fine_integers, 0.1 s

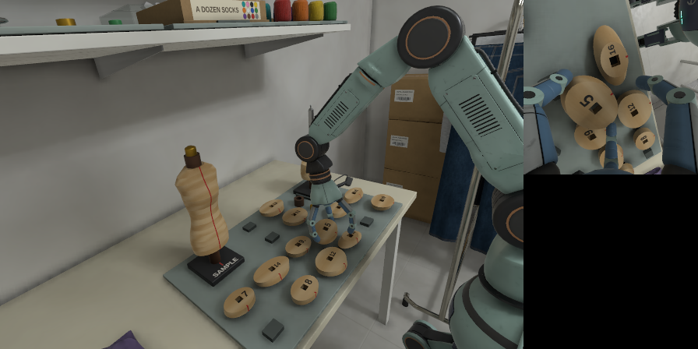R 337 99 73, -29 -1 -96, -68 70 20, 100, tips 0 -65 146, 40 23 147, -53 32 146. Base. Camera -63 650 569, 72 -55 -41, -64 -76 -10
33737,9881,7261,11048,-26396,-1556,9958,0,-6462,14645,4021,2334,14682,-5334,3212,14616,0,0,0

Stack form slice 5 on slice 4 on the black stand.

34907,8996,8578,10228,-26323,-1948,8772,100,-5762,14745,4521,2634,14782,-4834,2312,14716,-10,15,0
